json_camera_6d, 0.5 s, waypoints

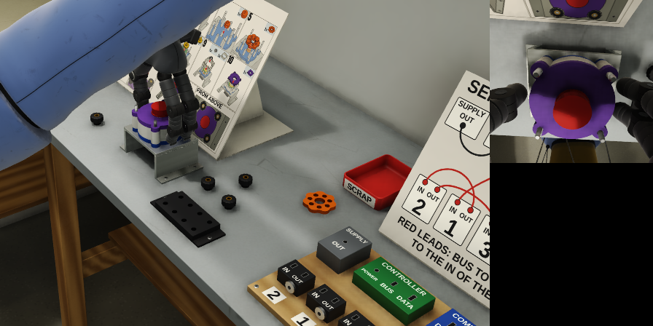R -153 -84 1427, -5 82 57, 62 47 -63, 95, tips 0 -60 177, 15 58 178, -15 58 179. Camera 832, 5 -82 -56
{"arm": {"position": [-0.153, -0.084, 1.427], "rotation": [0.785, -0.316, 0.533, 0.617, 0.472, -0.630], "gripper": 0.095, "thumb": [0.000, -0.060, 0.177], "index": [0.015, 0.058, 0.178], "middle": [-0.015, 0.058, 0.179]}}

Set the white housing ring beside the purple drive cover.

{"arm": {"position": [-0.153, -0.083, 1.428], "rotation": [0.785, -0.317, 0.532, 0.617, 0.472, -0.630], "gripper": 0.085, "thumb": [0.000, -0.054, 0.177], "index": [0.015, 0.053, 0.178], "middle": [-0.015, 0.054, 0.179]}}
